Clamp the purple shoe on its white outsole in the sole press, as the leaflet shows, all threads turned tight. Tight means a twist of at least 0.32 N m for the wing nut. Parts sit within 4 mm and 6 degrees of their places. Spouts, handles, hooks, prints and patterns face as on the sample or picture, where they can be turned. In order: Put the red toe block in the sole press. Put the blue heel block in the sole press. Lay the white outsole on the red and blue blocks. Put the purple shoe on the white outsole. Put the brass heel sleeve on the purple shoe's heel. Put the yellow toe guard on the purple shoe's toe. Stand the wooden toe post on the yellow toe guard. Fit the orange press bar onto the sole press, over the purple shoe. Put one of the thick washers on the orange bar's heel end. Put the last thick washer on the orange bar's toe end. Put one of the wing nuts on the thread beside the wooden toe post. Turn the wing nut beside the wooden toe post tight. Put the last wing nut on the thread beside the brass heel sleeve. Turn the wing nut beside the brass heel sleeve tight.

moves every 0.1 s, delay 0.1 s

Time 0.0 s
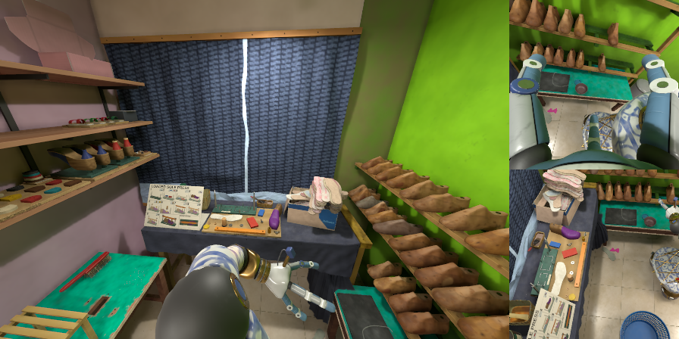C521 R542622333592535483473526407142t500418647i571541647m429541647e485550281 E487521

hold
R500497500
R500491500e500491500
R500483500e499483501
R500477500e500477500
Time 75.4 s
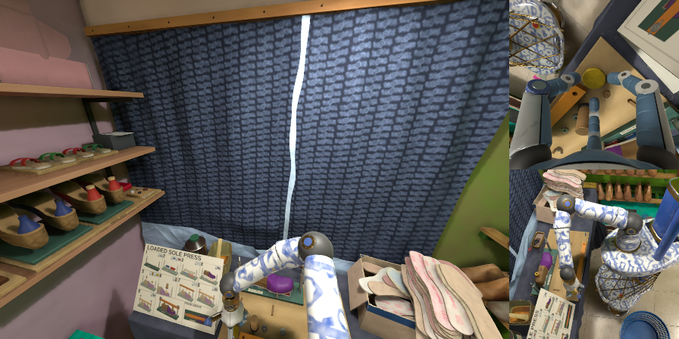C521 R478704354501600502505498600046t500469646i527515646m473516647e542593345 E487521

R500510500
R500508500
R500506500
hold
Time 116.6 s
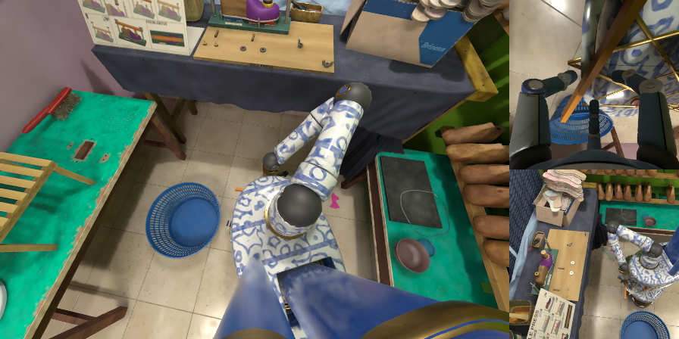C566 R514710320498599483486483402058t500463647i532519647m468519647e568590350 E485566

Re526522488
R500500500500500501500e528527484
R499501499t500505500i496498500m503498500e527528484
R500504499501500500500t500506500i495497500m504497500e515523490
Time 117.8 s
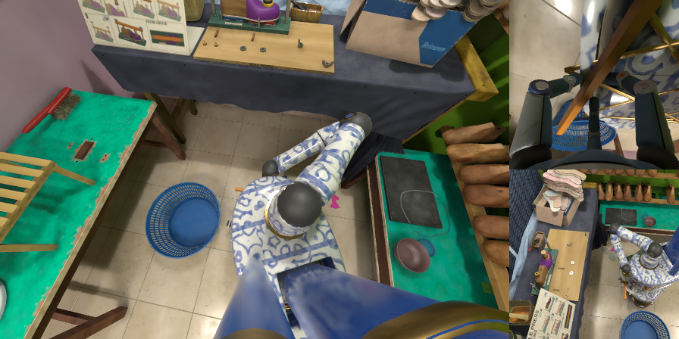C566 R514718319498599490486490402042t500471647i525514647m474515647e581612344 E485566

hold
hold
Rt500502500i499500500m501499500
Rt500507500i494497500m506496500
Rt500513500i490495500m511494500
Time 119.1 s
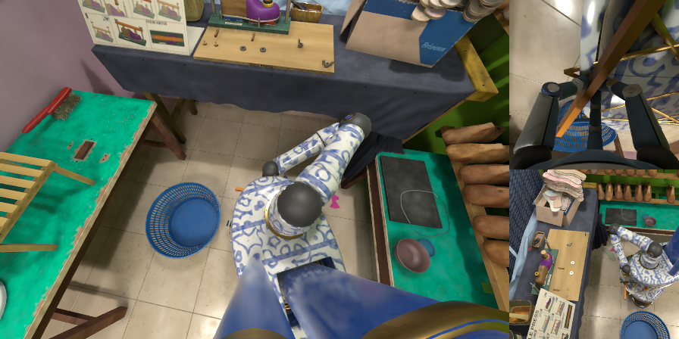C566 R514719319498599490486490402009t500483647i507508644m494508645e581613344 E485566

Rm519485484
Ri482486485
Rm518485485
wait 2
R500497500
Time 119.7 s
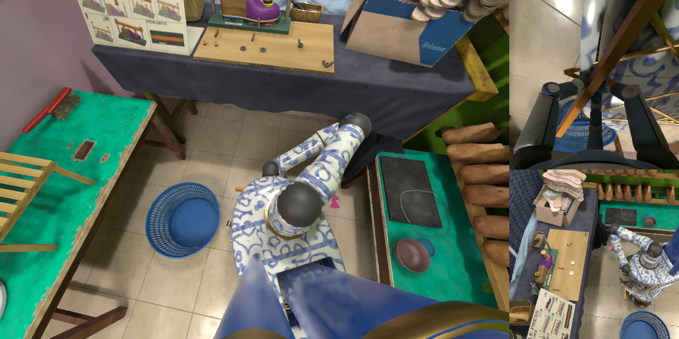C566 R514719319498600490486490402007t500483647i506507644m495507644e581613344 E485566

R500494500
R500490501
R500487502
R500487502
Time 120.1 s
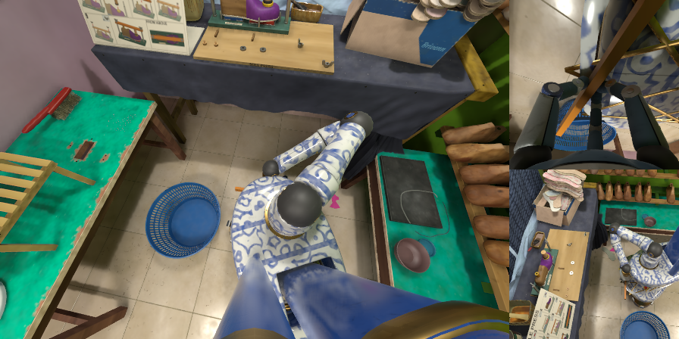C566 R514717319498599490486490402007t500483647i506507644m495507644e581611344 E485566

R500487502
R500491501
R500495501
R500498501e501503499
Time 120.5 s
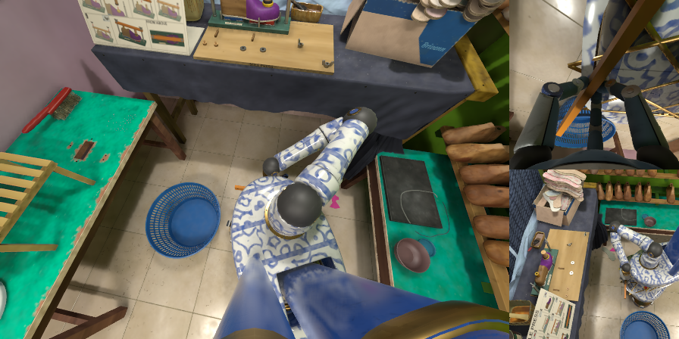C566 R514713320498599490486490402007t500483647i506507644m495507644e581606344 E485566

Re501504499
hold
hold
R501498504
R502498508
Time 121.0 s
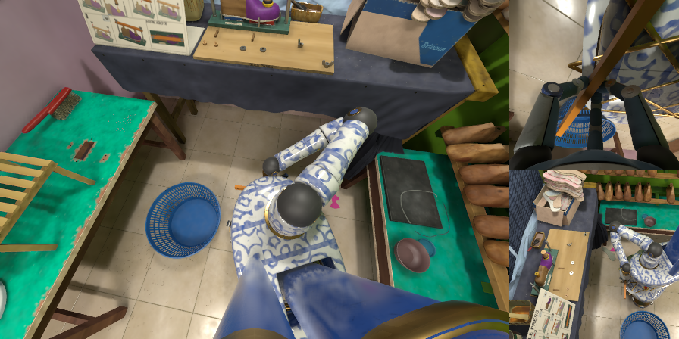C566 R514713320498599490486490402007t500483647i506507644m495507644e581607344 E485566

R503496513501500500500
R503494518502499500500
R504492523503498500500
R504491526504497500500e501483497
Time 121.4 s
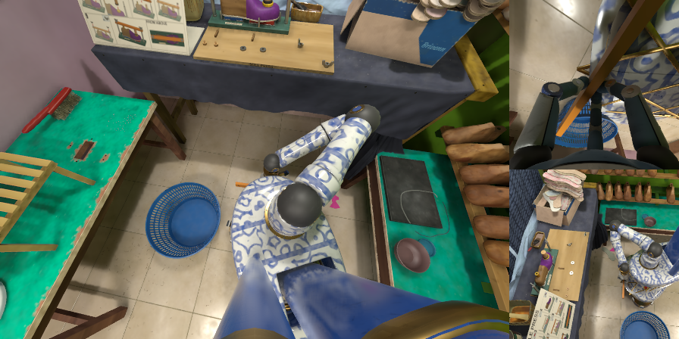C566 R515712325498600491486491401007t500483647i506507644m495507644e581602343 E485566

R505489528505497500500
R506487530506497500500
R506482531507497500500
R507476533507496500500
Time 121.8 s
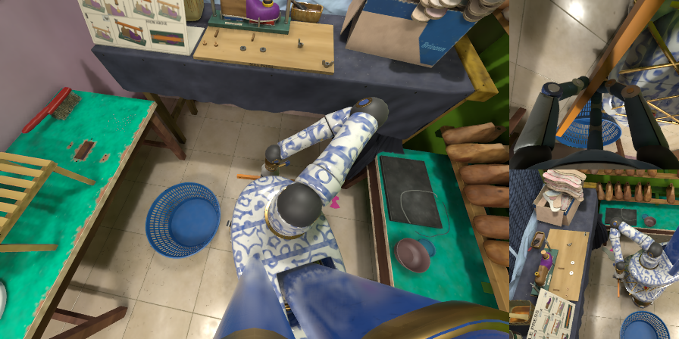C566 R517708337499600498491497400007t500483647i506507644m495507644e581594342 E485566

R508469536508495500500e500465487
R508465537509495500500e502464483
R508461538510495500500
R508462535509495500500
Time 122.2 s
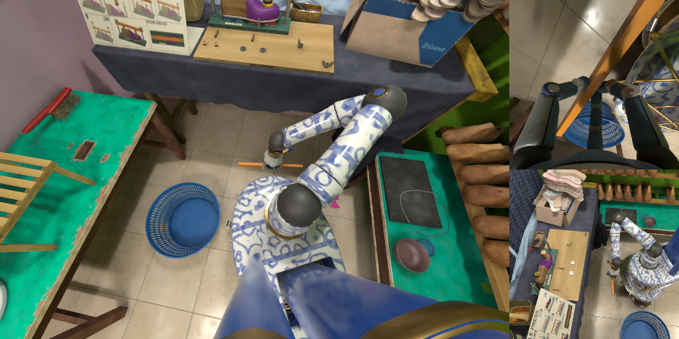C566 R520696352499600509497509400007t500483647i506507644m495507644e582580337 E485566

R507467530508495500500
R506473525507496500500
R505479519505497500500e501488488
R503486513504498500500e502494492
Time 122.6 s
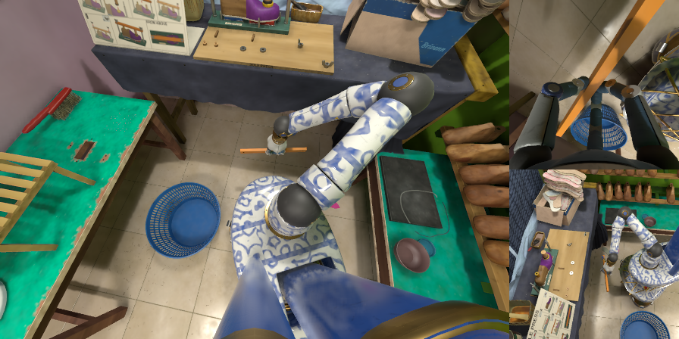C566 R523682365498598520505520402007t500483647i506507644m495507644e581566329 E485566

R501493507e500497497
R501497502e499498499
Re499499499
R500498500
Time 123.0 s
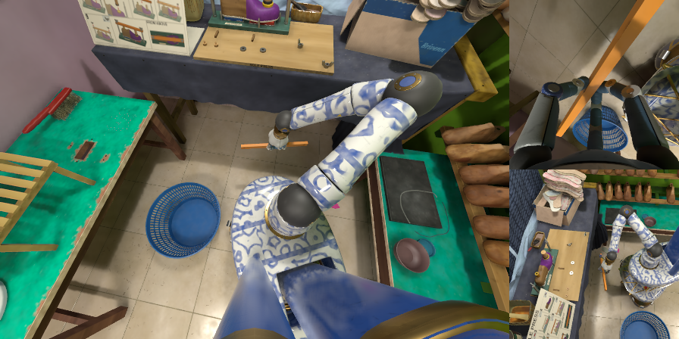C566 R524679369498597523506523403007t500483647i506508644m495507644e581565328 E485566

hold
hold
R500497500
R500494500e500494499
R500490499e500490499
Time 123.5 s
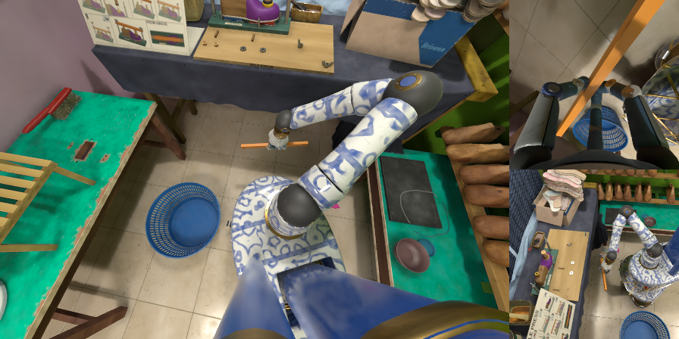C566 R524678369497597523506523403007t500483647i506508644m495507644e581564327 E485566

R500487499e500487500
R500484500e500485500
R500482500e500482500
R500478500e500479499
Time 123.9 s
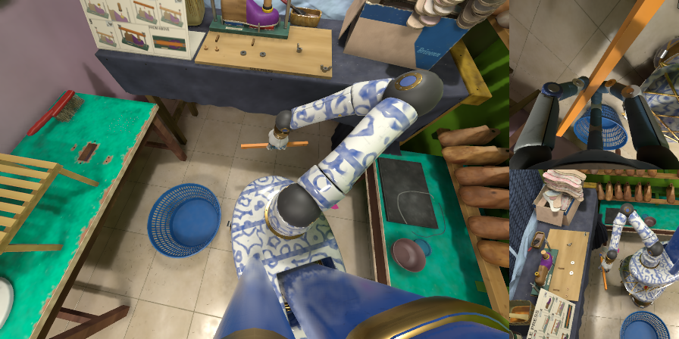C566 R524678369498597523506523403007t500483647i506508644m495507644e581564327 E485566

R500475500e500476498
R500472500e499473496
R500474500e499474497
R500475500e499476498
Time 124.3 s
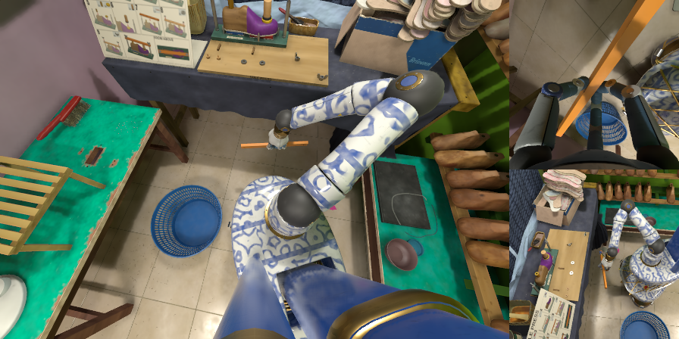C566 R524677369498597523506523403007t500483647i506508644m495507644e581564327 E485566

R500478500e500478499
R500478499e500479499
R500478499e500479499
R500478500e500478499
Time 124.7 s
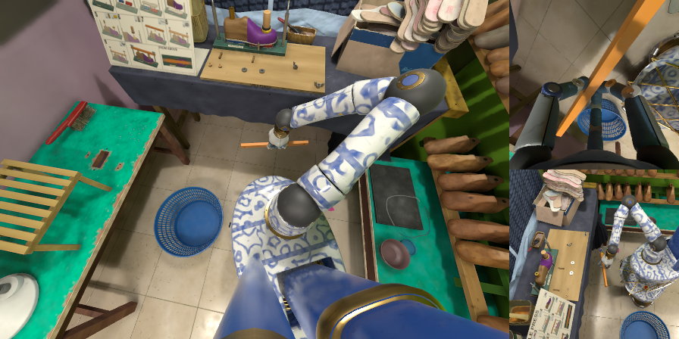C566 R524677369498597523506523403007t500483647i506508644m495507644e581563326 E485566

R500478500e500479500
R500477500e500478500
R500476500e500477499
R500477500e500477499
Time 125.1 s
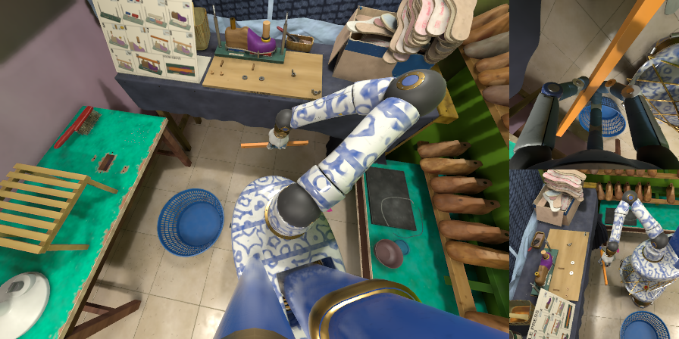C566 R524677369498597523506523403007t500483647i506508644m495508644e581563327 E485566

R500477500e500477499
R500477499e500477499
R500476499e500477499
R500477500e500477499
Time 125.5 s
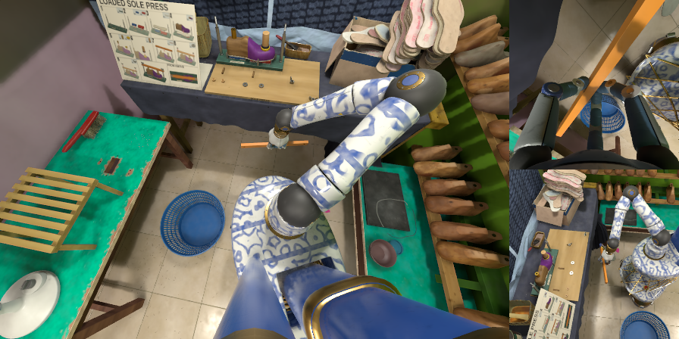C566 R524677369497597523506523403007t500483647i506508644m495507644e581563326 E485566

R500478500e500478500
R500477500e500477499
R500476500e500477499
R500477500e500478499
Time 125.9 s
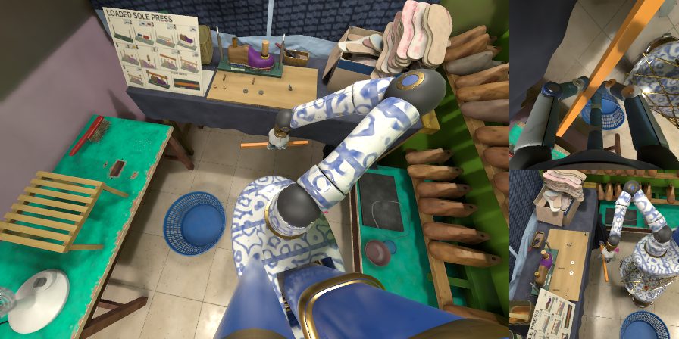C566 R524677369497597523506523403007t500483647i506508644m495508644e581563327 E485566

R500479499e500479500
R500477499e500477499
R500475500e500476498
R500476500e500477499
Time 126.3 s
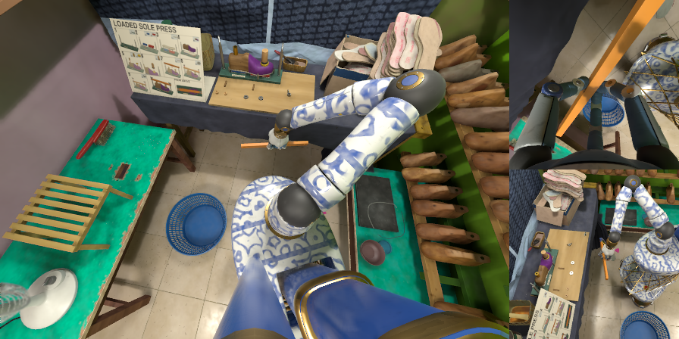C566 R524677369497597523506523403007t500483647i506508644m495507644e581563327 E485566

R500478500e500478500
R500477500e500477499
R500476500e500477498
R500478499e500479499
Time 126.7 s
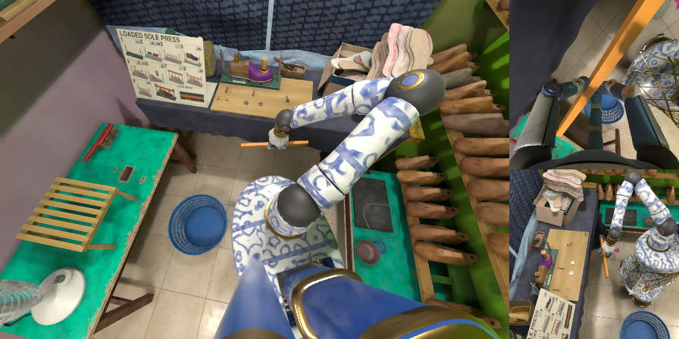C566 R524677369497597523506523403007t500483647i506508644m495507644e581563326 E485566

R500479499e500479500
R500478500e500478500
R500476500e500477499
R500477500e500477499
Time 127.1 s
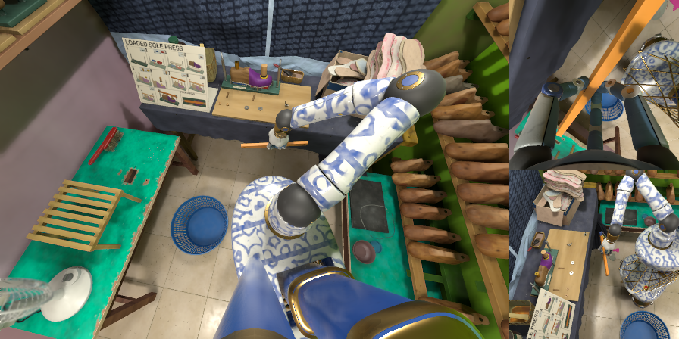C566 R524677369498597523506523403007t500483647i506508644m495507644e581563327 E485566

R500476500e500477499
R500476500e500476499
R500476499e500477499
R500477499e500477499
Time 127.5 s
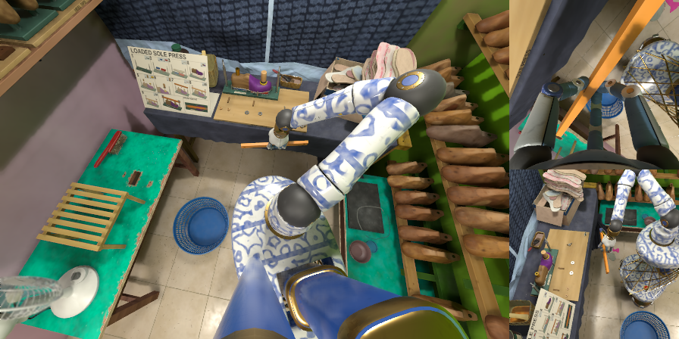C566 R524677369498597523506523403007t500483647i506508644m495508644e581563327 E485566

R500479500e500479500
R500482500e501482502
R500485500e501485502
R500488500e500488501
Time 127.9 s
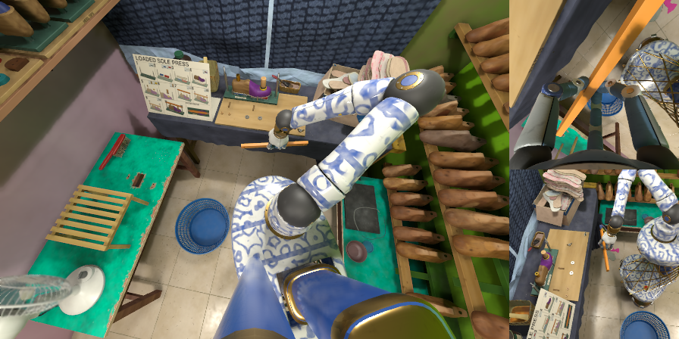C566 R524678369497597523506523403007t500483647i506508644m495507644e581564327 E485566

R500492499e500494500
R500495499e500497499
hold
hold
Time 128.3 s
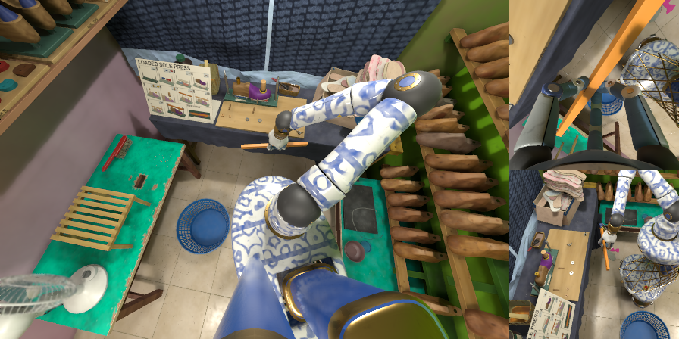C566 R524679369498597523506523403007t500483647i506508644m495507644e581565328 E485566

R500498504501500500500
R500498510503500500500
R499498520506500501500
R499499529509500501500
R499500538512500500500e502515509
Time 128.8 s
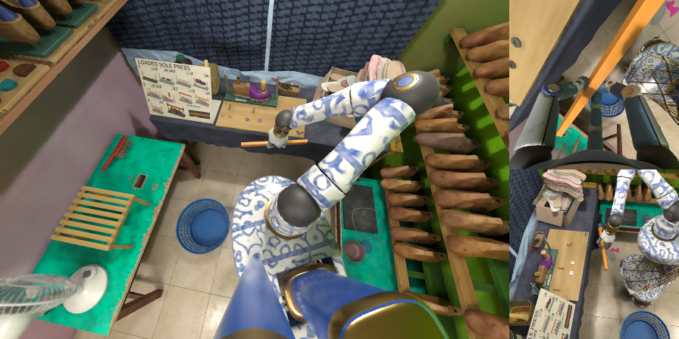C566 R524679374497596527506527404007t500484647i506508644m495508644e581566329 E485566

R499502545514500500500
R499503548515500501500
R499505548516500501500
R499506546515500501500e505532512
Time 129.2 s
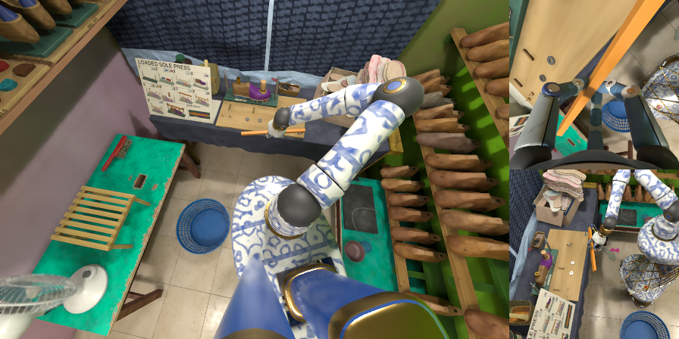C566 R523680392496590544506544410007t500484647i506508644m495508644e581574334 E485566

R499508542514500501500
R499509535512501500500
R499509528509501500500
R499507519507500500500
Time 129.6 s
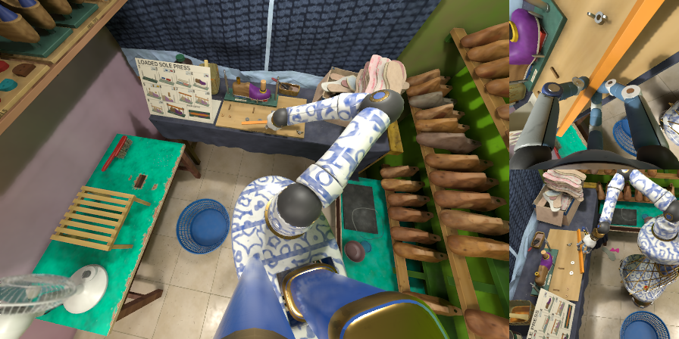C566 R522684411495580560505560420007t500484647i506508644m495508644e582587339 E485566

R500505512
R500502505502500500500
R500500501
hold
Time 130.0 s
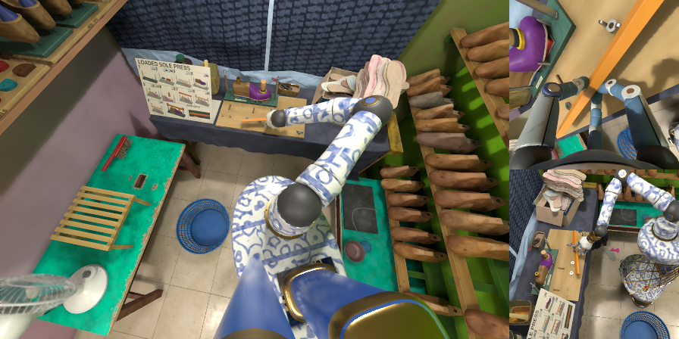C566 R522686417495576565505565424007t500484647i506508644m495508644e582593341 E485566

hold
R501504500502500501500
R502509501504500501500
R503512500
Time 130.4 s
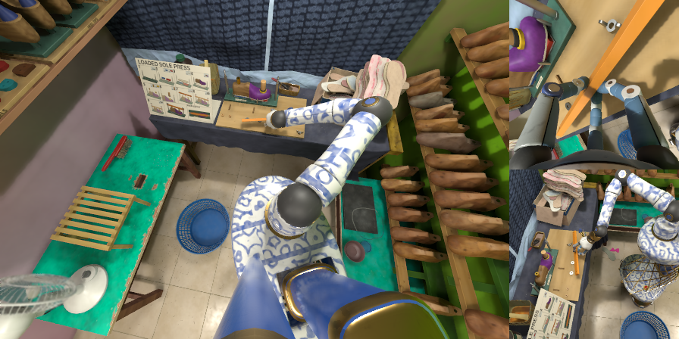C566 R522687417495575566505566425007t500484647i506508644m495508644e583594341 E485566

R501513499502500500500
R500510499
R499508499
hold
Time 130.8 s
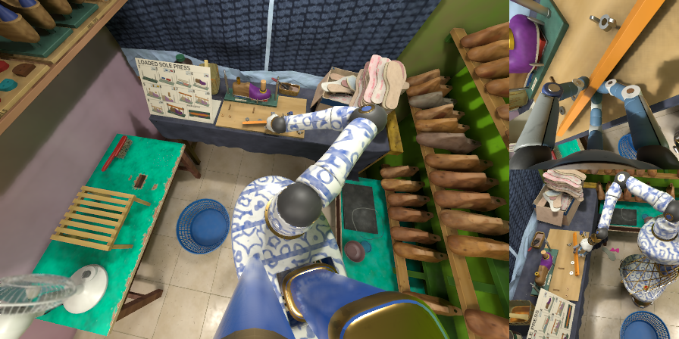C566 R523693417495573568504568427007t500484647i506508644m495508644e584601341 E485566

hold
hold
R501501500t500519491i486489490m514488489
Rt500507497i495496497m505496497
R501500499t500499500i501500500m499500500
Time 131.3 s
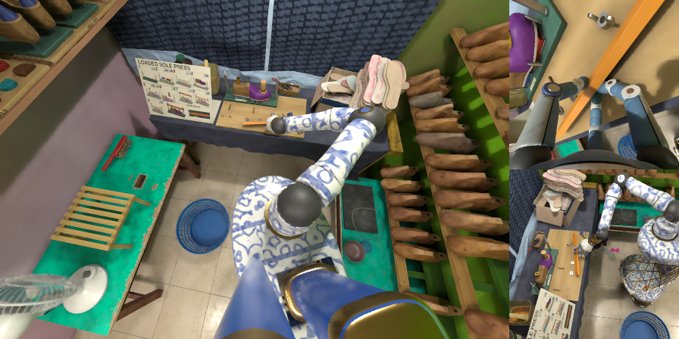C566 R523694417494573568504569427008t500483647i506508644m495508644e584602341 E485566

R500499498i501501500m499501500
R500498498t500499500i501501500m499501500
R500497498t500499499i502501499m498501499
R500496497t500495499i506502500m493502500
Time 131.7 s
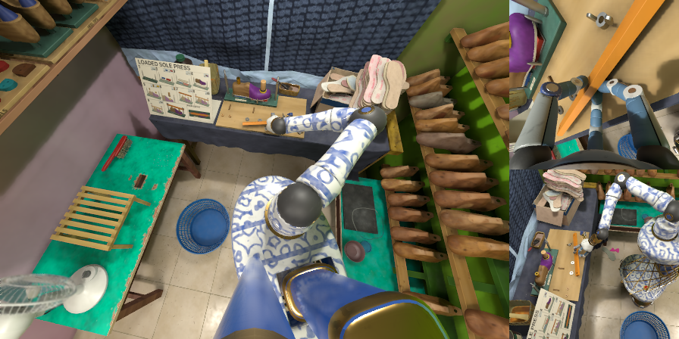C566 R523693417495573568504568427013t500481648i508510644m493510645e584602341 E485566

R500497497t500490499i515505501m484505501
R500497497t500486500i523508502m477508502
R500497497t500484500i529511501m471511501
R500497497t500483500i531512499m470512498
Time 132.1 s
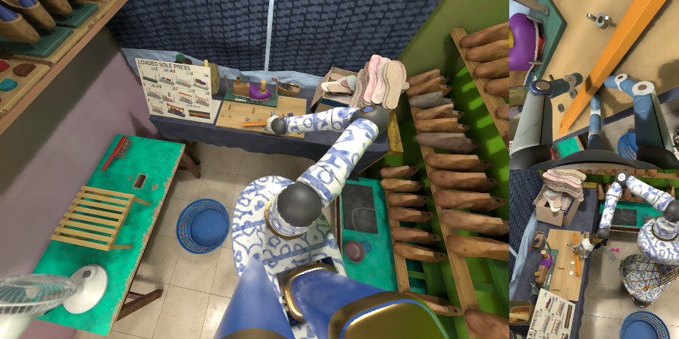C566 R523692415495573568505568427043t500469647i524516646m476516646e585601340 E485566

R500497498i526511498m480508499
R500497498i519510498m487506499
R501498499m498502501
R501499499i505505500m506498501
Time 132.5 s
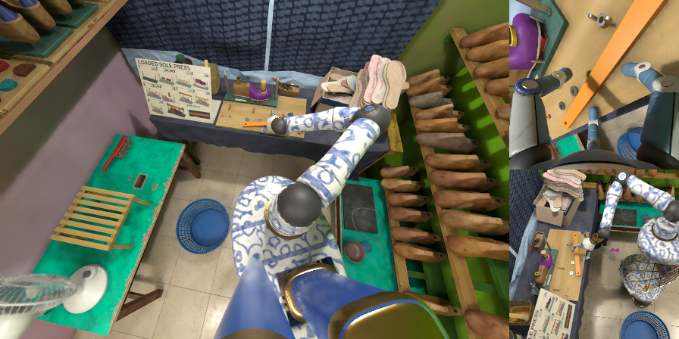C566 R523691414495573568505568427088t500455647i551525644m452526645e585599340 E485566

Ri501503501m509497501
R500500500i497502502m508497501
Ri494501503
R500499500499499500500t500503499i496502502
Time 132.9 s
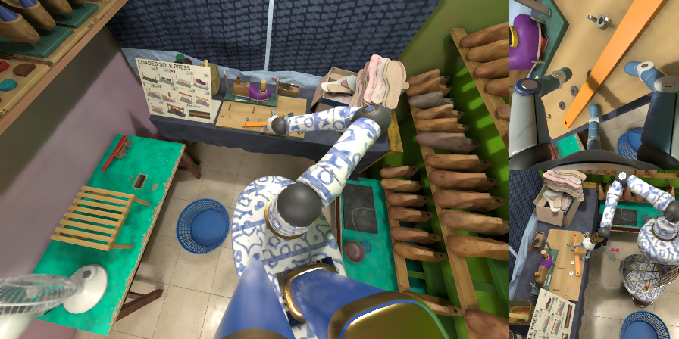C566 R523691414495573568505568427084t500455647i552526645m460523646e585599340 E485566

R500490498497496497500t500509500i489498502m505497501
R502481493494493494500t500510500i488496501m510494500
R506478480490489491500t500505500i489494500m509495500e489449494
R509482467488485488500t500503500i490494500m505497500e486444490
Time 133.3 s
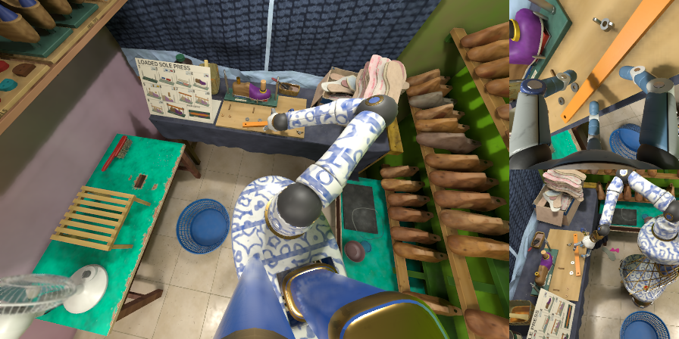C566 R524686412495577563514563424066t500464647i541524647m466519647e583591340 E485566

R512488458486482487500m501500500e482443487
R513493454484480487500t500510498i491495498m511494497e477445487
R514497452483478488500t500501500i498499500m501499500
R514499451482477489500t500501500i497499500m502498500
